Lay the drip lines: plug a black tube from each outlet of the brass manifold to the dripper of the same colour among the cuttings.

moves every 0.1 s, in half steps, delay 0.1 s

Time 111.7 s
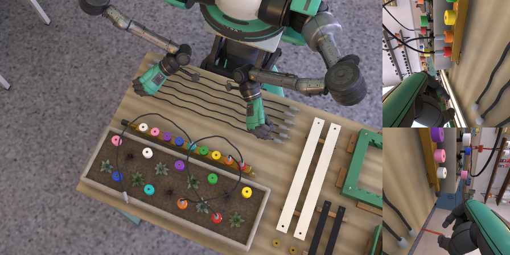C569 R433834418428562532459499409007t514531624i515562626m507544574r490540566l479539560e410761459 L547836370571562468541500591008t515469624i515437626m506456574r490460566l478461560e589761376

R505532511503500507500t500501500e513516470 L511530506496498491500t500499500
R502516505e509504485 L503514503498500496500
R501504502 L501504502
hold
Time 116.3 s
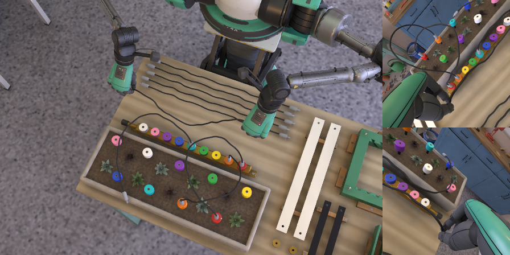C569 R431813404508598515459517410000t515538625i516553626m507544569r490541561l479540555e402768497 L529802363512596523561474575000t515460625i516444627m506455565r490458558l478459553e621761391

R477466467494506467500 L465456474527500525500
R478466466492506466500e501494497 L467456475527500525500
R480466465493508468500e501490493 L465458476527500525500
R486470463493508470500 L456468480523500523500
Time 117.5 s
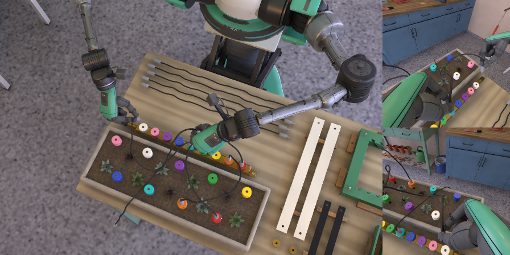C569 R438800372555583496461521410000t515538625i516553626m507544569r490541561l479540556e403763481 L484791357474578556573478565000t516460625i516444627m506456566r490458559l478459553e595759378

R535510452487502495500 L417534506495500513500m500500502l500501501
R527520466484502498500 L440552507490500513500
R517530479481502502500e498508501 L463568505486498513500l500500501
R508538492480500504500e496508511 L485574505483498510500e505520496
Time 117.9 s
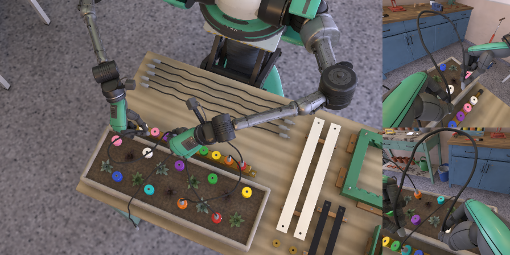C569 R444803362557581487461513409000t515538625i516553626m507544569r490541561l479540556e404764474 L468800358467578553575487565000t516460625i516444627m506456568r490458560l478460555e583763374

R504538500483500505500 L497568503484500507500e513514499
R502528504487500506500 L501546502489500505500
R502520504493500503500 L503528501493500503500m500500499r500500499l501500499
Lm500500498r500500498
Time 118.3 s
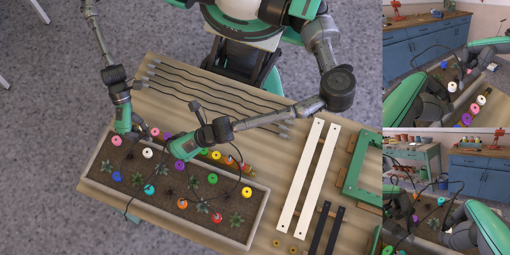C569 R445810361554581478460501408000t515538625i516553626m507544569r490541561l479540556e404766476 L466813358463581546575497566000t516460625i516444627m506456568r490458561l478460555e584767374

Ll500499498
L500500500m500500498
Lr500499499
hold
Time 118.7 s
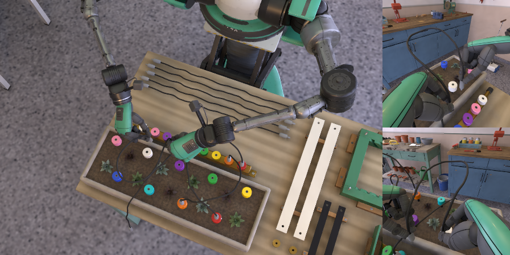C569 R445811361554581477460501408000t515538625i516553626m507544569r490541561l479540556e403766476 L466814358463581545575499566000t516460625i516444627m506456566r490458559l478459553e585767374

hold
hold
R493488494 L505522517501500502500
R485474485499500503500 L513544534500498504500
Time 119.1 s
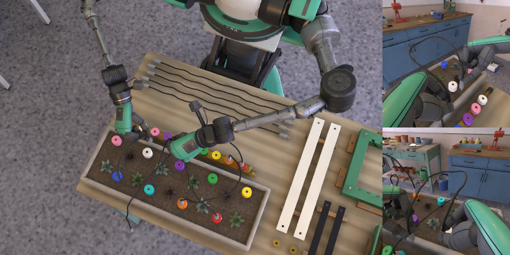C569 R445811361554581477460501408000t516538625i516553626m507544569r490541561l479540556e403766476 L466814358462581545575499566000t516460625i516444627m506456565r490458558l478459553e584767374

R473458473 L514550536500498504500
R460450459500502504500 L510542528500500504500e512504501
R445464445 L507538521501500506500e512504501
R437486436 L506532513
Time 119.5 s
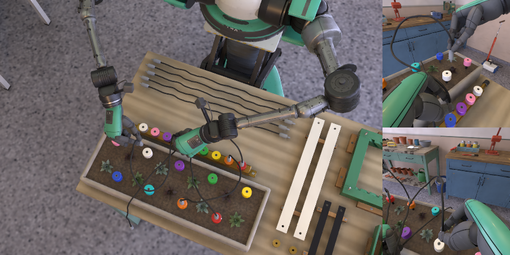C569 R437802354552582477460499408000t515538625i516553626m507544569r490541561l479540556e405764472 L469824365459580544575501566000t516460625i516444627m506456565r490458558l478459553e588769374

R431506432 L504524505501500502500
R431516432 L503514501
R438530440499500503500 L503510497
R453538453e523524448 L504510498
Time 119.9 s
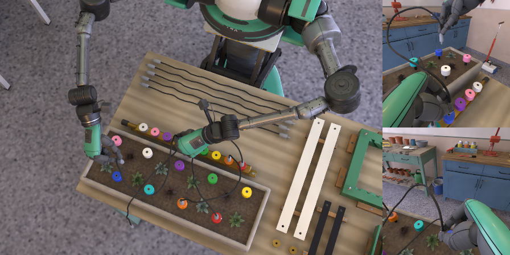C569 R423804339552582477460500408000t515538625i516553626m507544569r490541561l479540556e408768460 L469829366458579544575503566000t516460625i516444627m506456565r490458558l478459553e589770374

R470534472e516516467 L503512501
R485524487 L503516503
R495512498 L507526506495500504500
R500504500 L509534505492500508500
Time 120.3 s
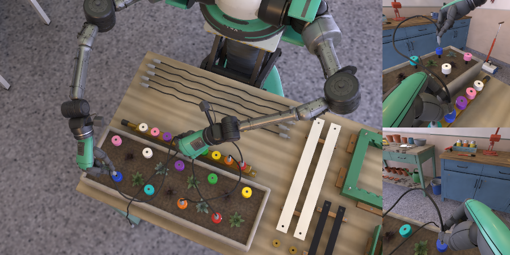C569 R417810334552583477460499408000t515538625i516553626m507544569r490541561l479540556e412772452 L470831366457579544575504566000t516460625i516444627m506456565r490458558l478459553e589771374

L507530506495500504500m500500501r500501501
Ll501501501
L504526500m500500502r500501501
Lr500500501l501500502
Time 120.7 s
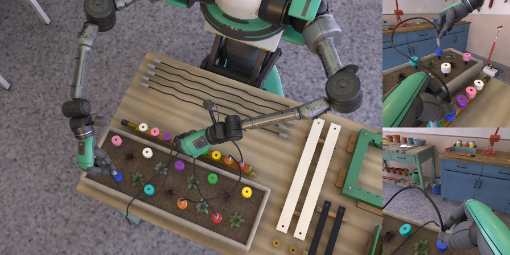C569 R417810334551583477460499408000t515538625i516553626m507544569r490541561l479540556e412772452 L470833366454579541575509566000t516460625i516444627m506455566r490458559l478460553e590772374

Lm500501502r500500501l500500501
Lr500500501
hold
L504520500
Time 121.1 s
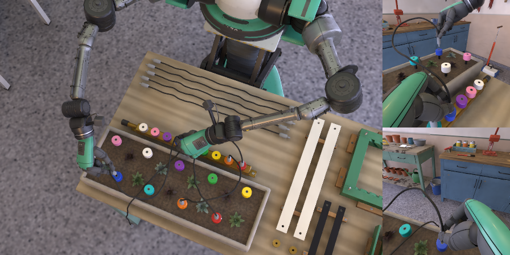C569 R417810334551583477460499408000t515538625i516553626m507544569r490541561l479540556e412772452 L470833366454579541575509566000t516460625i516444627m506456568r490459560l478460555e590772374

L505524502
L507526501
L507530501
hold
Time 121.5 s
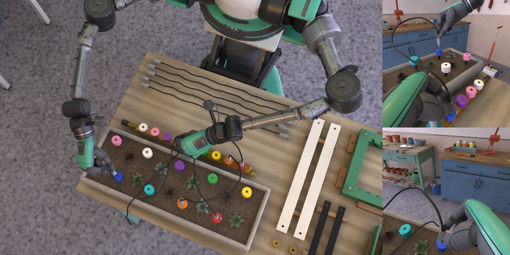C569 R417810334551583477460499408000t515538625i516553626m507544569r490541561l479540556e412772452 L470833366453578541575510566000t516460625i516444627m506456568r490459560l478460555e590772374

L506530499
L504522500
L504506500
L504500500
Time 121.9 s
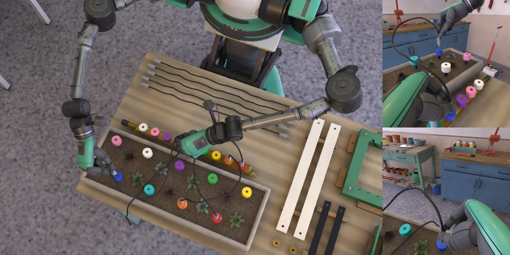C569 R417810334551583477460499408000t515538625i516553626m507544569r490541561l479540556e412772452 L470833366454578541575510566000t517460625i516444627m506456568r490459560l478460555e590772374

hold
Ll501500501
hold
L504502500
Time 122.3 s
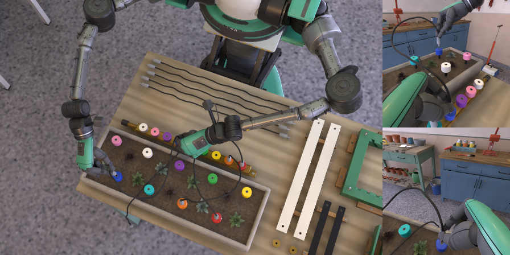C569 R417810334551583477460499408000t515538625i516553626m507544569r490541561l479540556e412772452 L470833366455579541575509566000t517460625i516444627m506456568r490459561l479460555e590772374

hold
hold
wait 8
Lt499493498i502511497m500500501r500500501
Lt499499498i501504498m500500503r500500502l500500502
